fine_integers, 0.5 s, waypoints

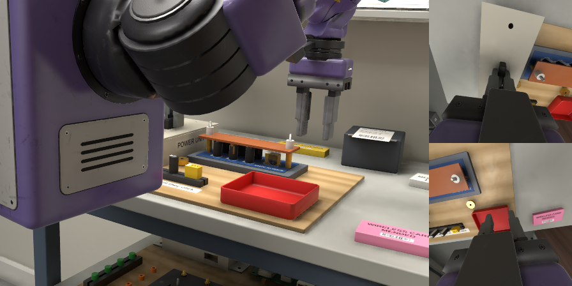R 505 -162 125, 0 0 -100, 11 -99 0, 35. L 542 190 83, 0 0 -100, 11 -99 0, 13. Base. Camera -258 -519 288, 78 58 -23, 61 -79 5
50544,-16242,12471,31354,1713,-2,3542,54175,18991,8333,-31332,-1709,22,1335,0,0,0

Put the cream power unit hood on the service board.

50470,-16211,12451,31354,1711,0,2642,54195,18986,8316,-31339,-1704,24,2635,21,0,-1
